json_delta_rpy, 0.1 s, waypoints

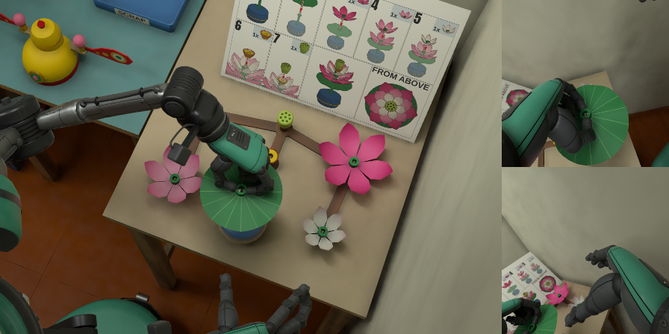R 439 63 298, 41 79 -46, 91 -36 18, 96, tips 15 -12 123, 21 106 124, 4 106 125, -13 107 122, -28 104 102. L 437 253 186, -11 -32 -94, -94 35 0, 6, tips 18 -31 106, 18 -61 108, 6 -44 68, -10 -41 60, -21 -40 54. Base. Camera 378 -141 1343, 7 35 -93, 99 -17 1

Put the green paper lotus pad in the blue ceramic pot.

{"right": {"position": {"x": 0.0, "y": 0.1, "z": 0.0}, "rotation": {"roll": 0.0, "pitch": -0.7, "yaw": -0.5}, "thumb": {"thumb_x": 0.0, "thumb_y": 0.1, "thumb_z": 0.0}, "index": {"index_x": 0.0, "index_y": -0.1, "index_z": 0.0}, "ring": {"ring_x": 0.0, "ring_y": -0.1, "ring_z": 0.0}}, "left": {"position": {"x": 0.3, "y": 1.1, "z": -16.3}, "rotation": {"roll": 0.1, "pitch": 0.0, "yaw": 0.1}, "grip": 0.03, "thumb": {"thumb_x": -0.1, "thumb_y": -1.0, "thumb_z": -0.8}, "index": {"index_x": -0.2, "index_y": 3.9, "index_z": -1.6}, "middle": {"middle_x": 0.0, "middle_y": 0.0, "middle_z": 0.1}, "ring": {"ring_x": -0.2, "ring_y": 0.0, "ring_z": -0.1}, "little": {"little_x": 0.5, "little_y": 0.0, "little_z": 0.1}}, "base": {"forward": 0.6, "left": 0.1, "turn_left": 0.0}}
